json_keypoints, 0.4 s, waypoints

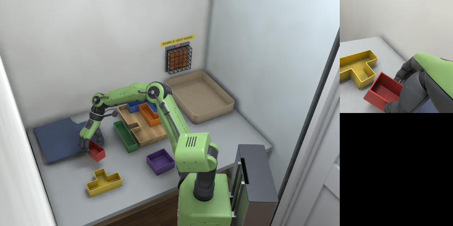R 513 -386 114, -7 9 -99, 61 79 3, 42, tips 16 17 124, 20 74 125, 4 74 125, -12 73 122. Base. Camera 177 736 1305, 0 -76 -65, -100 -2 2
{"arm": {"points": [521.7, -397.2, 232.9, 494.2, -411.1, 112.8, 532.2, -361.6, 114.5], "thumb": [16.2, 16.6, 124.4], "index": [20.2, 74.2, 125.1], "middle": [4.3, 73.9, 125.1], "ring": [-12.4, 73.4, 121.9]}, "base": [0.0, 0.0, 0.000]}

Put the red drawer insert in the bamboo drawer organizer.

{"arm": {"points": [521.5, -397.5, 233.1, 498.6, -405.4, 113.1, 527.4, -367.6, 114.6], "thumb": [16.9, 58.6, 109.4], "index": [19.9, 50.7, 118.2], "middle": [4.9, 60.5, 120.9], "ring": [-12.0, 66.6, 120.2]}, "base": [0.0, 0.0, -0.040]}
